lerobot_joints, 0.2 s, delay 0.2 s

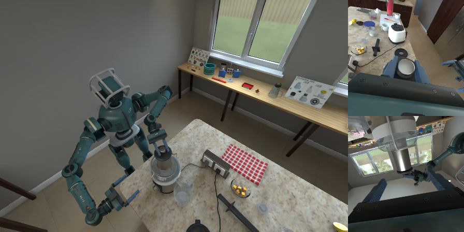R joints 89 49 -93 49 2 90 -93, 567 -260 342, 0 100 0, -100 0 -1, 110. L joints 126 17 -106 90 -113 52 -110, 602 -31 436, 84 -29 -46, -34 -94 -1, 42. Torso joints 498. Base. Camera 973 -314 1161, -51 51 -69, 73 68 -3
{"right_j1.pos": 88.9, "right_j2.pos": 49.0, "right_j3.pos": -92.7, "right_j4.pos": 49.4, "right_j5.pos": 1.7, "right_j6.pos": 89.9, "right_j7.pos": -93.5, "right_grip.pos": 100, "left_j1.pos": 126.2, "left_j2.pos": 16.9, "left_j3.pos": -105.7, "left_j4.pos": 90.2, "left_j5.pos": -112.6, "left_j6.pos": 52.0, "left_j7.pos": -109.8, "left_grip.pos": 38, "t1.pos": 498.4, "forward.pos": 0.0, "left.pos": 0.0, "turn_left.pos": 0.0}

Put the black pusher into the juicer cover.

{"right_j1.pos": 88.9, "right_j2.pos": 49.1, "right_j3.pos": -92.7, "right_j4.pos": 49.5, "right_j5.pos": 1.7, "right_j6.pos": 89.9, "right_j7.pos": -93.5, "right_grip.pos": 100, "left_j1.pos": 125.9, "left_j2.pos": 16.9, "left_j3.pos": -105.9, "left_j4.pos": 90.5, "left_j5.pos": -113.3, "left_j6.pos": 51.9, "left_j7.pos": -109.3, "left_grip.pos": 30, "t1.pos": 498.5, "forward.pos": -0.1, "left.pos": 0.1, "turn_left.pos": 0.0}
